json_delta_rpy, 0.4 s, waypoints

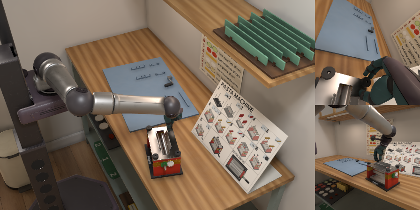R 478 -306 133, 0 -1 -100, 56 83 -1, 34, tips 15 23 124, 24 72 125, 6 72 125, -10 41 58, -22 40 54. Base. Camera -104 -1370 1290, 33 68 -65, 89 -45 -1

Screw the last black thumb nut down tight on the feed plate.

{"arm": {"position": {"x": 2.3, "y": -0.4, "z": -0.2}, "rotation": {"roll": 0.3, "pitch": 0.3, "yaw": 58.9}, "thumb": {"thumb_x": 0.0, "thumb_y": -0.8, "thumb_z": 0.0}, "index": {"index_x": 0.1, "index_y": -0.6, "index_z": 0.0}, "middle": {"middle_x": 0.0, "middle_y": -0.2, "middle_z": -0.4}, "ring": {"ring_x": 0.1, "ring_y": -1.2, "ring_z": 6.1}, "little": {"little_x": 0.9, "little_y": -1.2, "little_z": 5.2}}, "base": {"forward": 0.1, "left": 0.0, "turn_left": 0.0}}
